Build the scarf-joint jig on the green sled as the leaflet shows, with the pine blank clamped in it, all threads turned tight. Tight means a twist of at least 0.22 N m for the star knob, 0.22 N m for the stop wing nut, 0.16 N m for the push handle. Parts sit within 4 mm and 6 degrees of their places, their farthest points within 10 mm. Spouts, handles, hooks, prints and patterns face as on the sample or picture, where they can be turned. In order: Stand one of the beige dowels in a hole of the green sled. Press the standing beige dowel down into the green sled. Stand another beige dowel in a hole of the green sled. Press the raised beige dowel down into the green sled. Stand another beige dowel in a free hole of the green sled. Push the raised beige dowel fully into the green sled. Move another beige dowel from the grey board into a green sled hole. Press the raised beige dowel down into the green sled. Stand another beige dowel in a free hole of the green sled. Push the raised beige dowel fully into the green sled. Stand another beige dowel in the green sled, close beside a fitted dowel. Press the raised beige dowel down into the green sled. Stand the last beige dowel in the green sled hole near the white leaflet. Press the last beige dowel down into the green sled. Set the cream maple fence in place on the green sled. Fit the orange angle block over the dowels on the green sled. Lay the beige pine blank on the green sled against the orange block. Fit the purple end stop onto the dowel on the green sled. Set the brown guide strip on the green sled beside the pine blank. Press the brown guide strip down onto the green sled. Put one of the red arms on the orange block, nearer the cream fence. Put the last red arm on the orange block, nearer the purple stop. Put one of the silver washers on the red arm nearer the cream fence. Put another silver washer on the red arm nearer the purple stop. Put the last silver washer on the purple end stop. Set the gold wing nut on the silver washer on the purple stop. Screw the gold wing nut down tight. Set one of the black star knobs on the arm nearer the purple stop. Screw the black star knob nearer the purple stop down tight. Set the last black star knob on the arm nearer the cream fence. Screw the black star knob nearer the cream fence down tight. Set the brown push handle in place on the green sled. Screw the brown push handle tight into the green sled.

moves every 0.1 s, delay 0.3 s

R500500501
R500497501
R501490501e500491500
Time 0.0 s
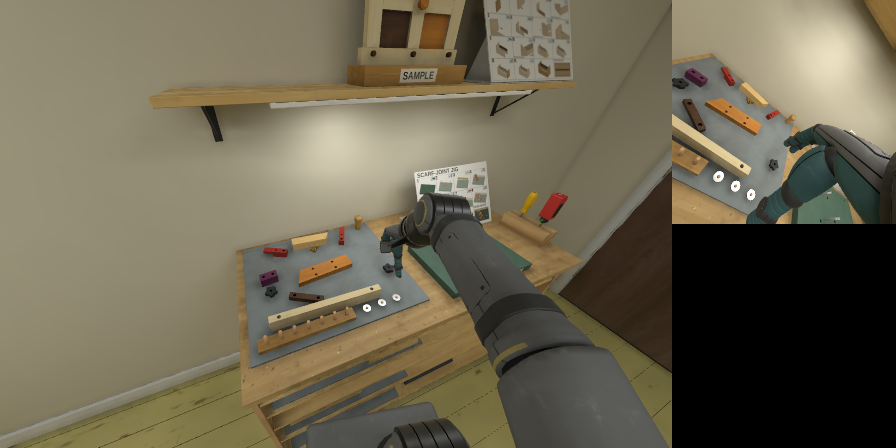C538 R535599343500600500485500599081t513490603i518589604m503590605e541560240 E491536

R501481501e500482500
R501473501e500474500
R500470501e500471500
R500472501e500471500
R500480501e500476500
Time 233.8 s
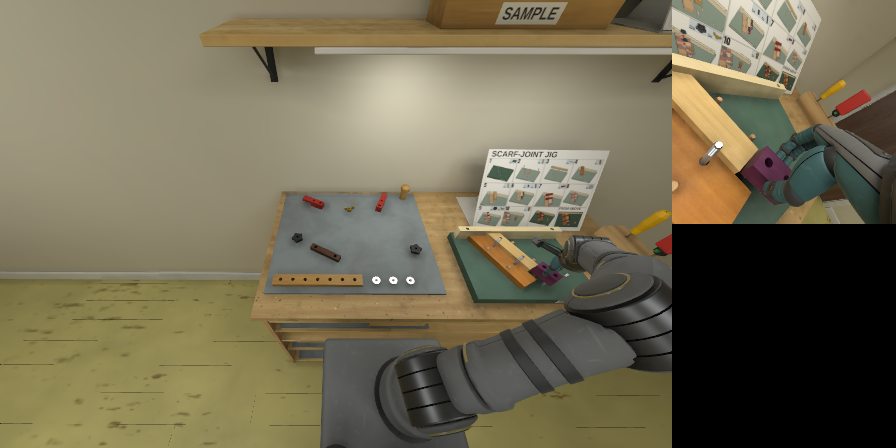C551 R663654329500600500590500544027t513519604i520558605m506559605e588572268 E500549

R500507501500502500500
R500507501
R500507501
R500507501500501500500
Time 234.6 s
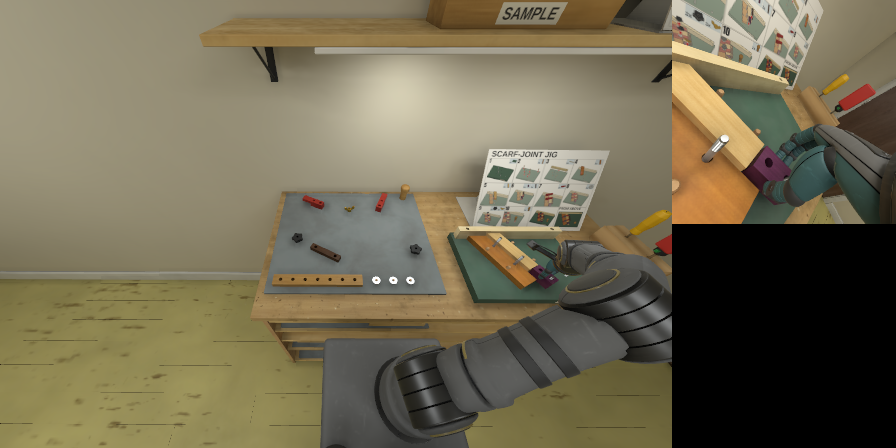C551 R663658329500600500591500542027t513519604i520558605m506559605e589574270 E500549

hold
hold
hold
Rt501511498i499495499m500495499
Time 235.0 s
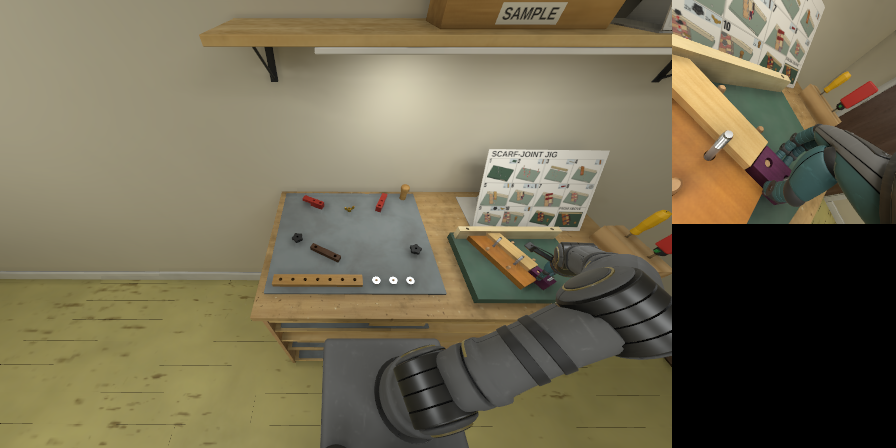C551 R663661329500600500591500541027t513519604i520558605m506559605e589574271 E500549

R499499500t500501500i500500501m500499500
Rt500499500i500501500m500501500
Rt500498500i500501500m500502500
R500498501t500498500i500502500m500502500
R500496501t500498500i500503500m500503500
R500488501t500493500i500507500m500506500
R497479502t500495500
R487467507e487485493
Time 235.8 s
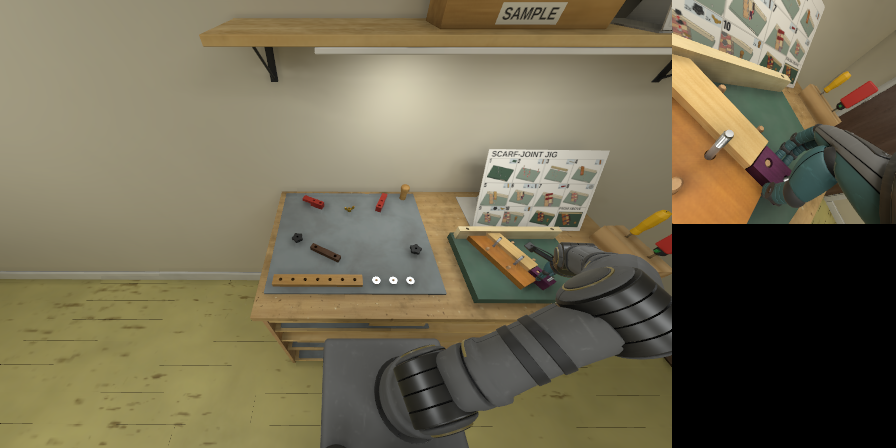C551 R663660329500600500591500541032t513517605i520560605m506561605e589574271 E500549

R475460514m499502500e479479495
R459464523500499500500e473477500
R447475529500497500500e470478505
R440487533499495500500e470481509
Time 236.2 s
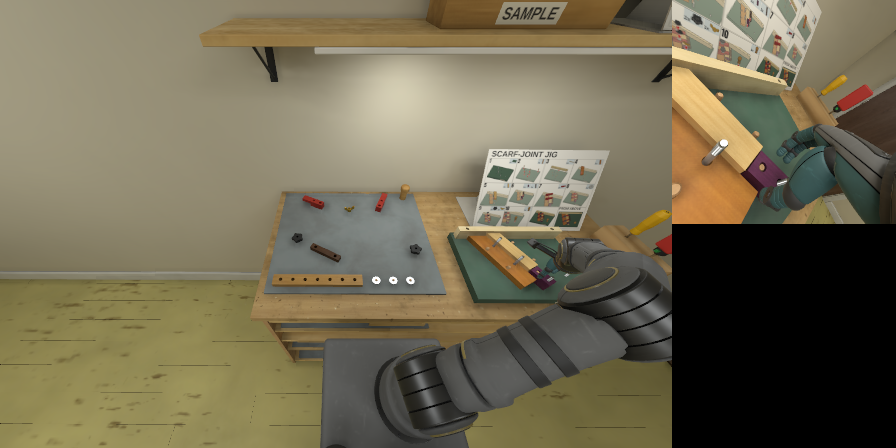C551 R662655330500600500591500541043t512512605i520567605m506566605e587572270 E500549

R437495534499494500500e473484510
R437498535500493500500
R437500535500492500500
R437500535500491500500
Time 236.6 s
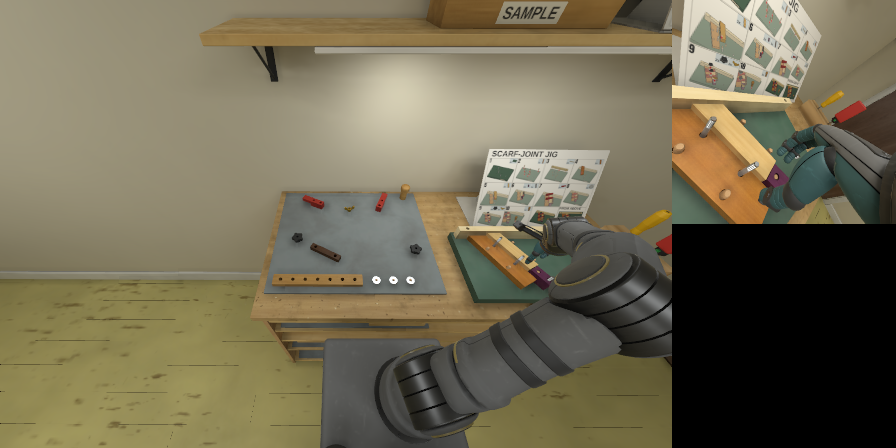C551 R648646338500600500590500543044t512511605i520567605m505567605e579565271 E500549

R436500534500491500500
R435500533500491500500
R434500531500491501500
R434500528500491501500
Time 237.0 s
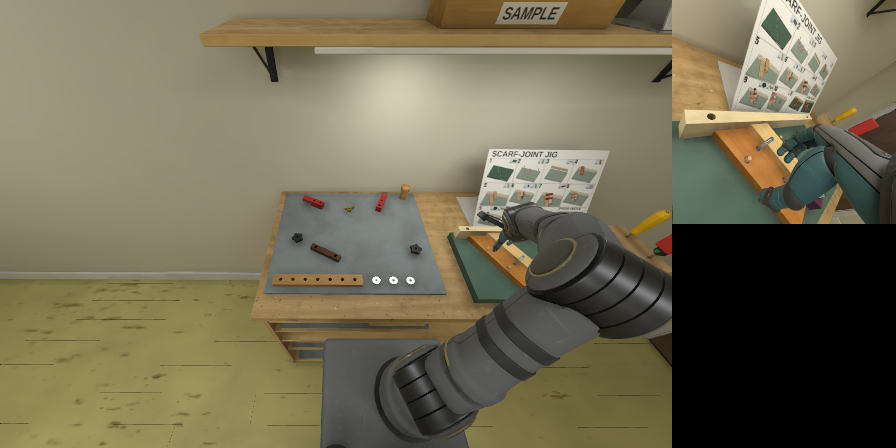C551 R628645349501600500586500551044t512511605i520567605m505567605e571561274 E500549

R433500525500491501500
R432500522500491500500e485497505
R430500519500491500500
R430500516500491500500
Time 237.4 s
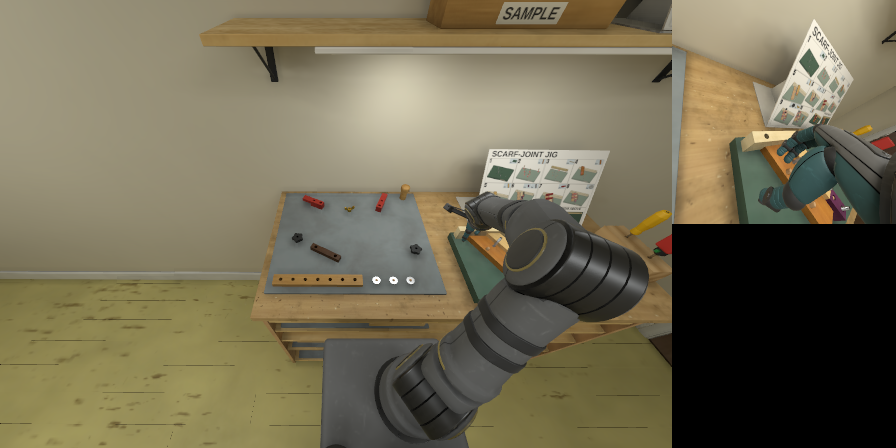C551 R607645359500600500581500559044t512511605i520567605m505567605e564559277 E500549

R429500513500491500500
R429500510500491500500
R428500506500491501500
R429500503500491501500
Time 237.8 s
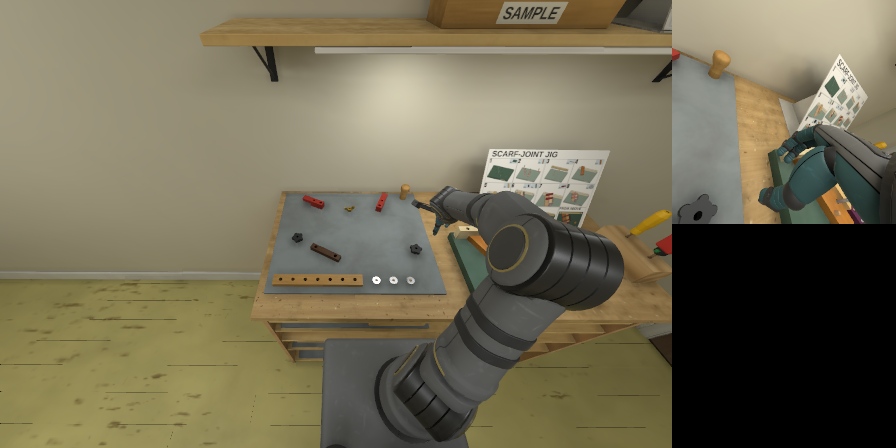C551 R586645365501600500575500566044t512511605i520567605m505567605e559558279 E500549

R428500500500491501500
R429500497500491500500
R429500494500491500500e488499503
R429500491500491500500
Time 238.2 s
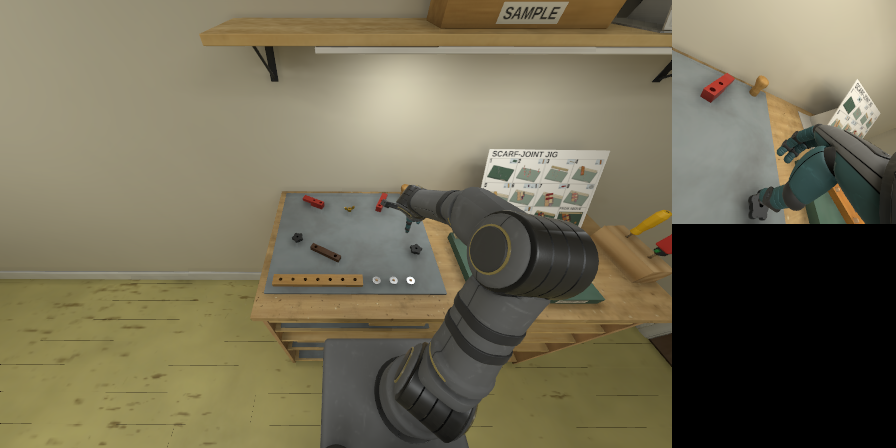C551 R563645368500600500568500573044t512511605i520567605m505567605e554557280 E500549

R429500489500492500500
R429500489500491501500
R429500488500491501500
R430500488500492501500
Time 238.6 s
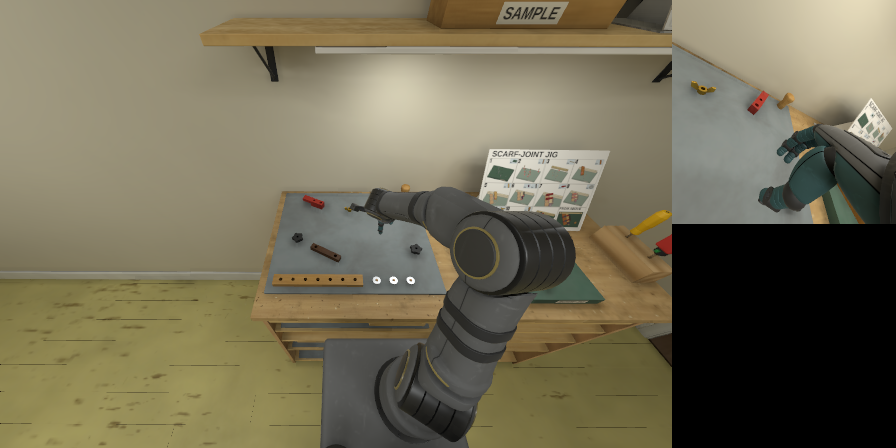C551 R541645366501600500561499580044t512511605i520567605m505567605e549557281 E500549

R430503488500493500500
R433512489e484515527
R438523490500497500500e482520534
R452536492e483524536
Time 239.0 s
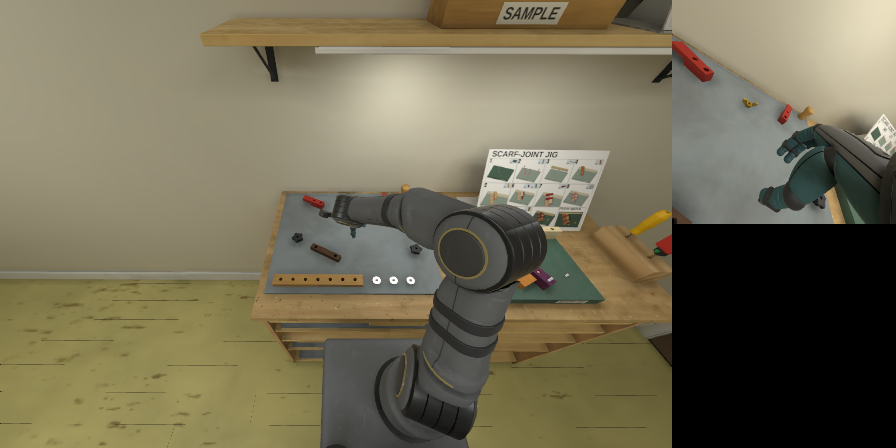C551 R518645363500600500553500585044t512511605i520567605m505567605e545558284 E500549

R467544495
R483541497
R493531499
R499518500
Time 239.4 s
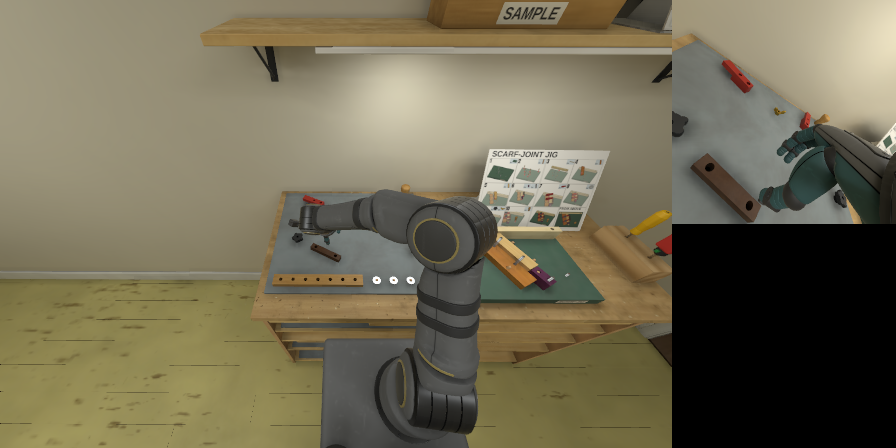C551 R498651359501600500549499587044t512511605i520567605m505567605e539563293 E500549

hold
R501504500
hold
hold
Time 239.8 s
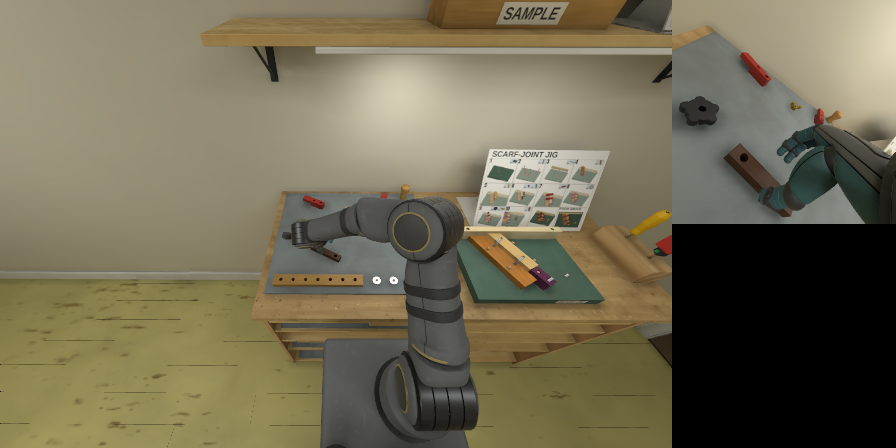C551 R493662359501600500549499587044t512511605i520567605m505567605e536569300 E500549

hold
hold
hold
R502499500
hold
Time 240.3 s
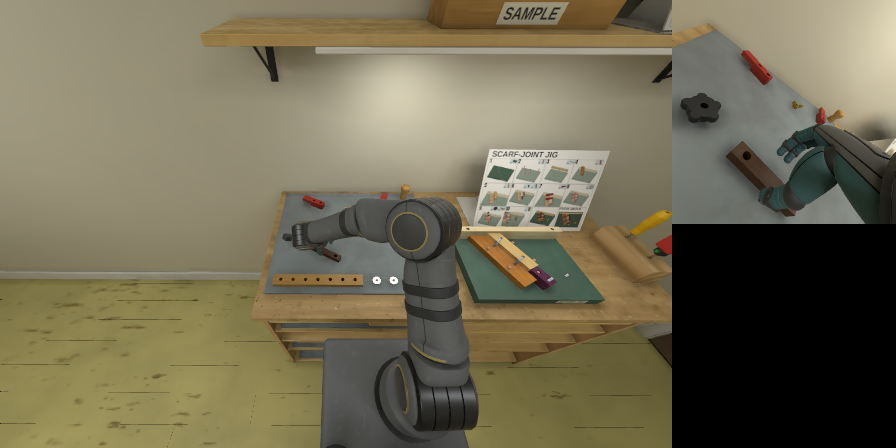C551 R493663359500600500549499587044t512511605i520567605m505567605e536569300 E500549

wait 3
R501506499t500506500i500495500m500495500
R502512499499499501500
R502515499i500495500m500495500
R501513499t500502500i500498500m500498500
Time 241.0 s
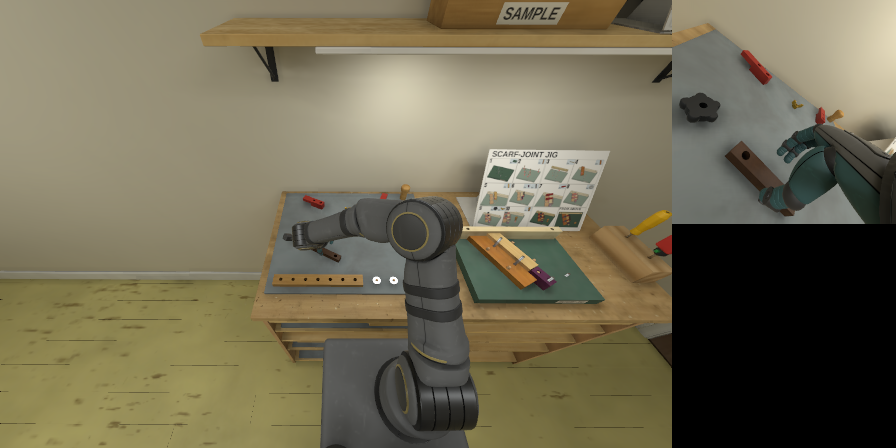C551 R494663359500600500549499587044t512511605i520567605m505567605e536569300 E500549

R501509499500500500500t500504499i500497499m500498499
Rt500502500i500498500m500498500
R501502500t500503500m500499500
Rt501506499i499497500m500497500
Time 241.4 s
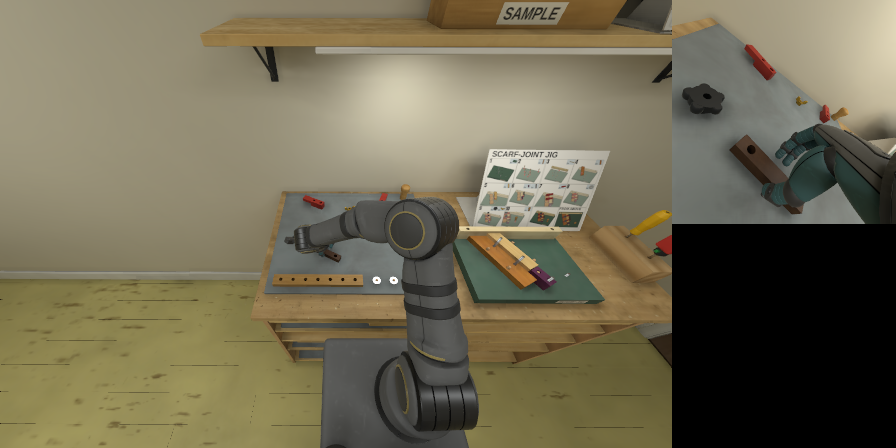C551 R494668358500600500548501588033t513517605i520562605m505562605e535571302 E500549

Rt500501500i500499500m501500500
Rt500499500m500499500
hold
hold
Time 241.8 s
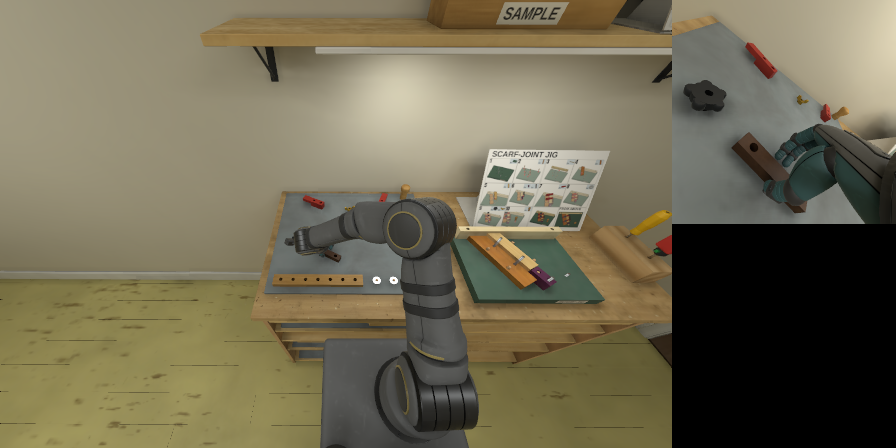C551 R494669358500600500548500587026t513521604i520559605m505560605e535571302 E500549

Rt500504500i500496500m500496500
hold
Ri500495500m500496500
Rt500504500i500495500m500496500
Rt500504500i500495500m500496500
Rt500499500i500501500m500496500
Rt500503499i499498499m500500499
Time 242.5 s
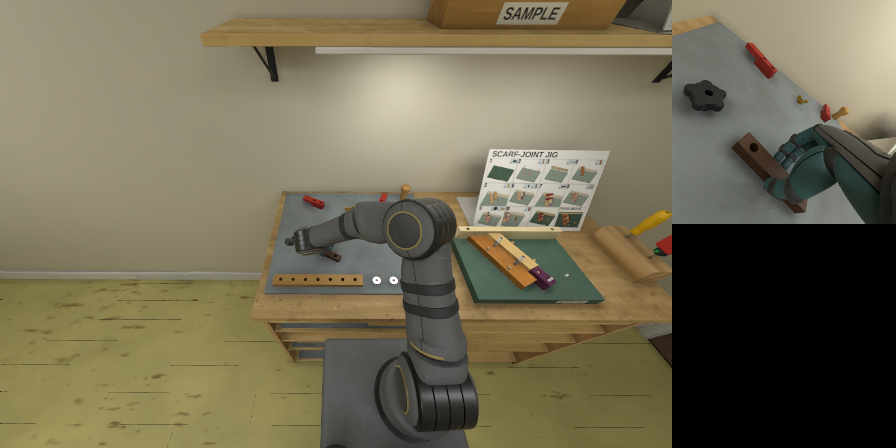C551 R494669358500600500548500587020t513523604i520556605m505556605e535571302 E500549

Rt501508498i499496499m500498499
Rt501514496i499494498m500497498
Rm500495498
R501495501i499493498
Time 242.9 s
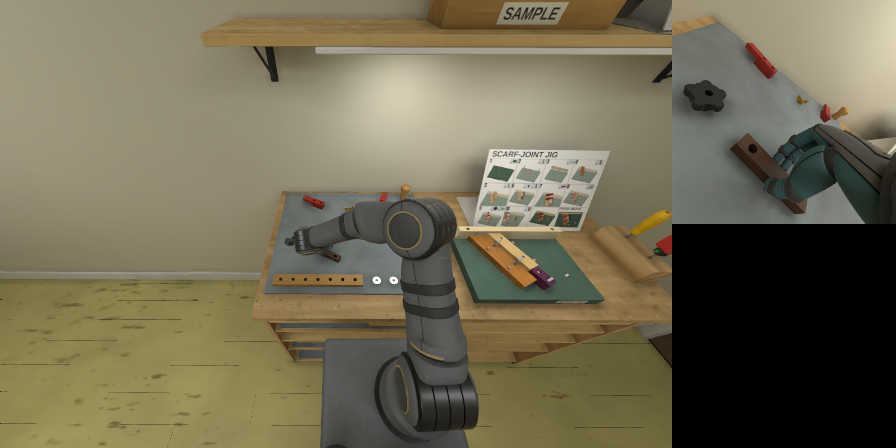C551 R494669358500600500548500587019t513522605i520554605m505554605e535571302 E500549

R501485500
R502469501
R504451500
R513442501
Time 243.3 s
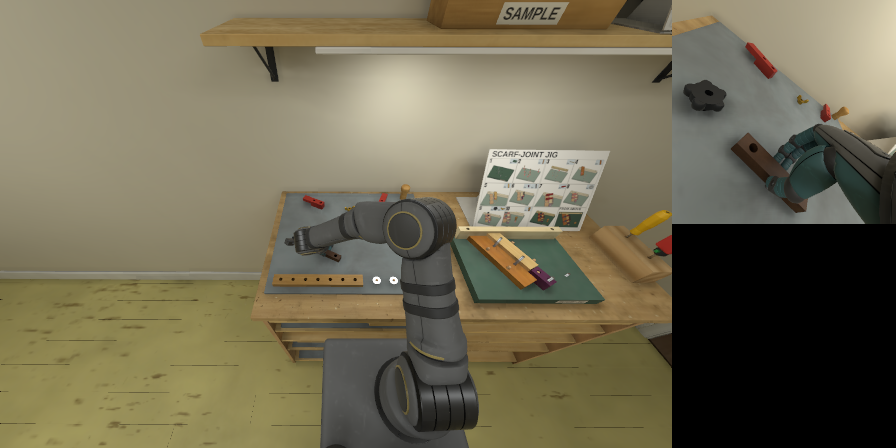C551 R494669358500600500548500587017t513525604i520554605m506554605e535571302 E500549

R527440502500501500500e520472462
R544451503500502500500
R558466505500504500500
R567481506500505500500
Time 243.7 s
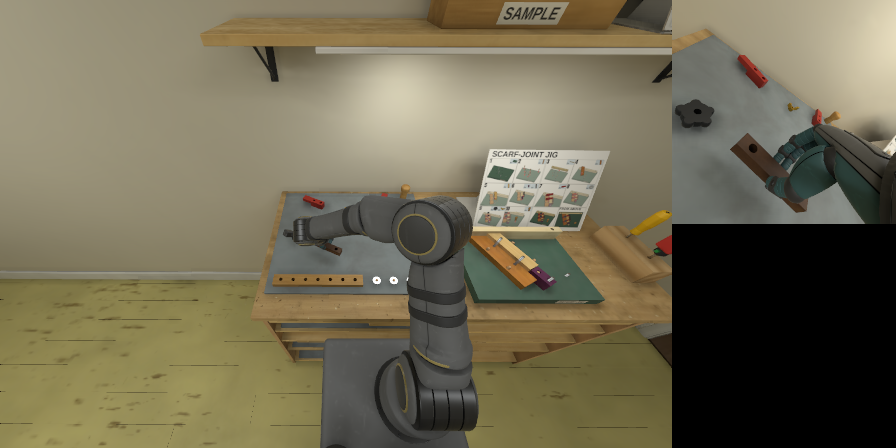C551 R495656358500600500548500587017t513525604i520553605m506554605e537565296 E500549

R572492507500507500500
R574497506499508500500
R575499506499510500500
R575499506500510499500
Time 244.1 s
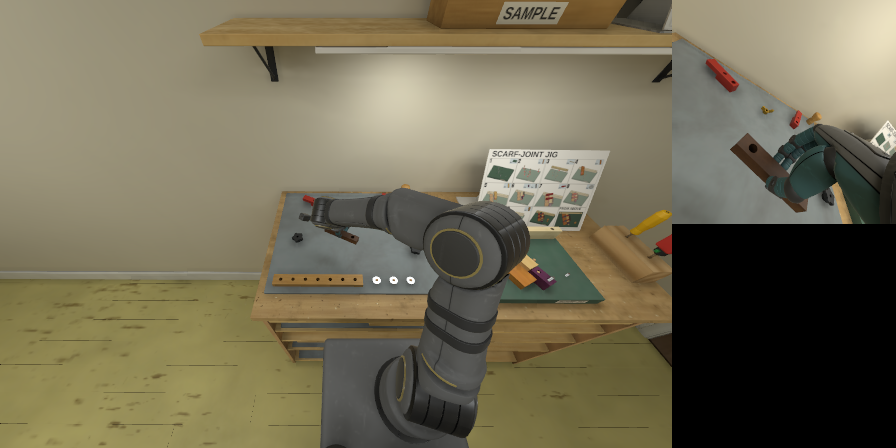C551 R510643360499600500551500586017t513525604i520553605m506554605e543557283 E500549

R574499506500510499500
R574500505500509499500
R574500504500509500500
R574500503500510500500
